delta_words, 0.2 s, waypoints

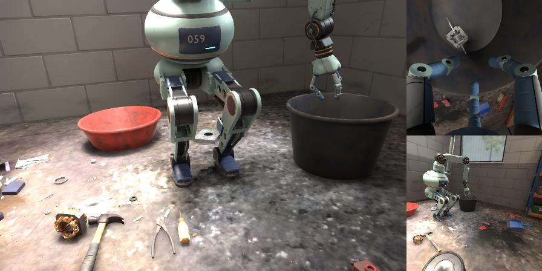R 474 278 1066, 26 96 -5, 88 -26 -40, 55, tips 0 -35 146, 31 18 146, -30 18 146. Camera 592, -2 37 93, 100 5 0

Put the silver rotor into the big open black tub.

R up 18 tipaway 0 close 1t500499500i500500500m500499500
